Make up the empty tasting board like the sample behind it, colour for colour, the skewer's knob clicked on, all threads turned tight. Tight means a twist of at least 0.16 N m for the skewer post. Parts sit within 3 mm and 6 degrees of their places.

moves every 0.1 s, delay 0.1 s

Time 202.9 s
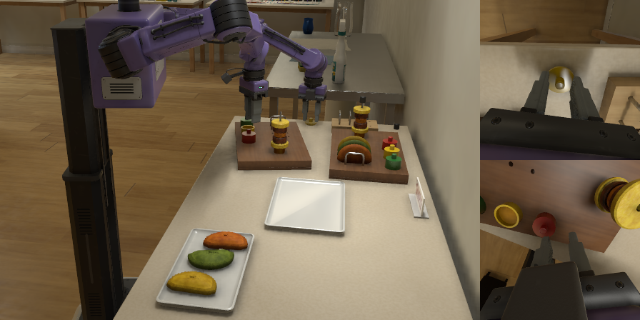C523 R515634651500600500549500413028e498547578 L570660726500600500594500467034e494571741

R522468434e476492442
R522471434e474496446 L500501500500499500476
R522473433e471498448
R523476431e470502452
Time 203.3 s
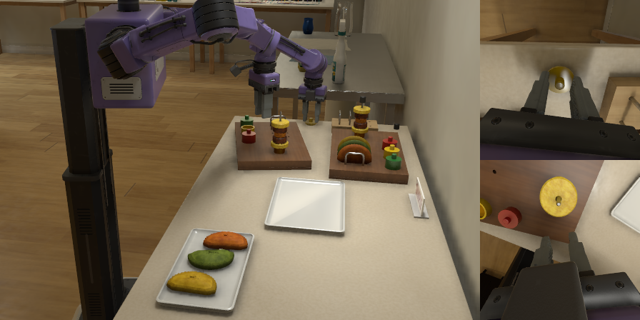C523 R522623629500600501549500413028e490543558 L570660726500600500594500467019e495572741

R523478430e470504456
R524480429e471508460
R524483429e472509465 L500500500500500500496
R524485430e474511469
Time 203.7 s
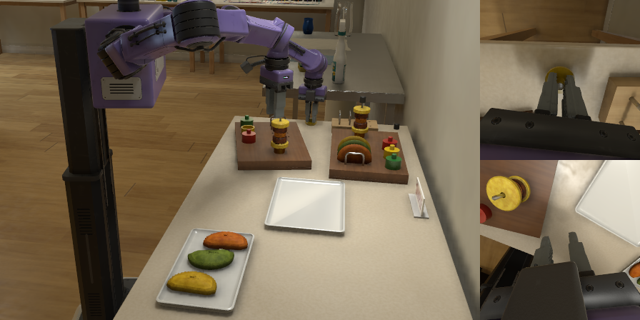C523 R528617610500600501549501413028e480544543 L570660726500600500595500467013e495572741

R522489432
R520492440
R516495453
R510497469
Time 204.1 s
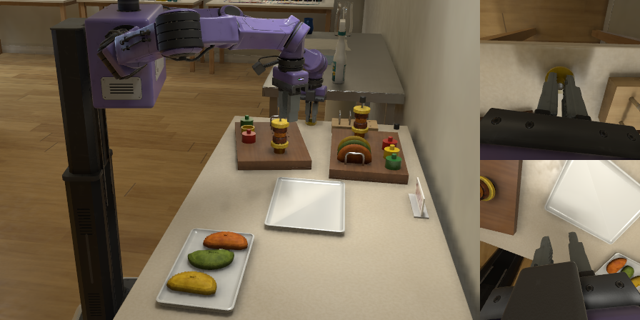C523 R536612586500600501549501413028e472548534 L570660726500600500595500467013e495572741

R505499483
hold
R501500498
hold
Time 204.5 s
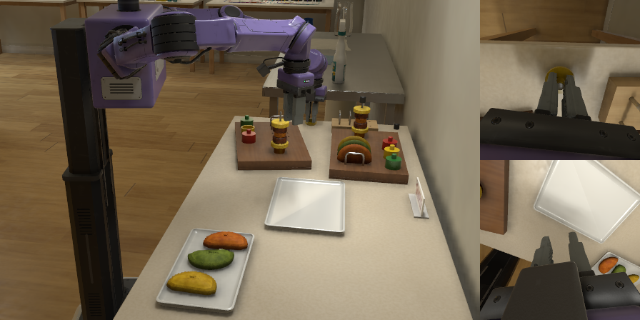C523 R538612580500600500549500413028e470549532 L570660726500600500595500467013e495572741

hold
L500495500
L499489500
L493479495
L486470489
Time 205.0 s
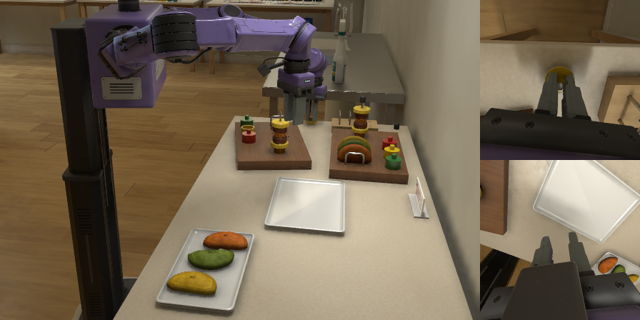C523 R539612580500600500549500413028e470549532 L570658726500600500595500467013e495571741

L473465479e486468522
L462463471
L453463463
L449464459
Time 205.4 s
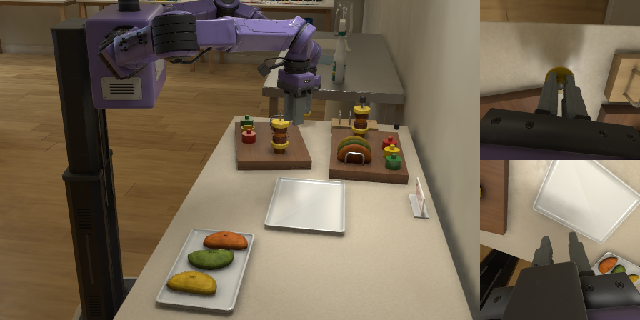C523 R538612580500600500549500413028e470549532 L562647719500600500595500468013e491562748

L446468457e482467513
L444473456e484471509
L442483455e488476504
L441492454e492480499
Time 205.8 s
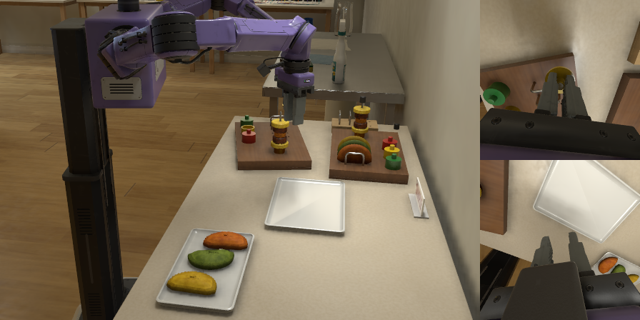C523 R538612580500600500549500413028e470549532 L545637705501600500595500468013e485550753

L440502453e497484494
L440509453e503488488
L442514454e507490483
L446515457e510492479
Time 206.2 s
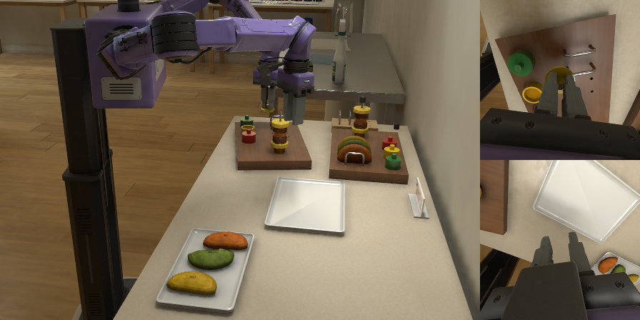C523 R538612580500600500549500413028e470549532 L526638690500600500595500468013e483544751

L456514465e510495481
L467510475
L481506486
hold
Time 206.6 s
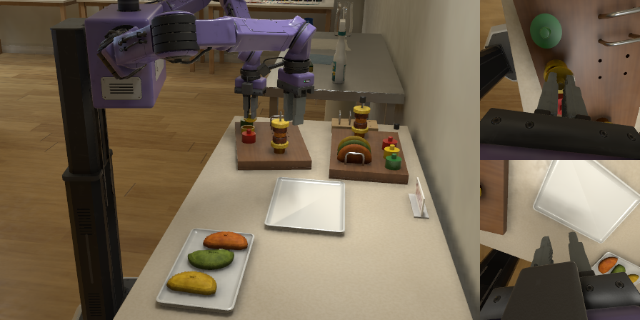C523 R538612580500600500549500413028e470549532 L513641680500600500595500468013e486542745

L497501498
hold
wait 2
L500501500
L501503501
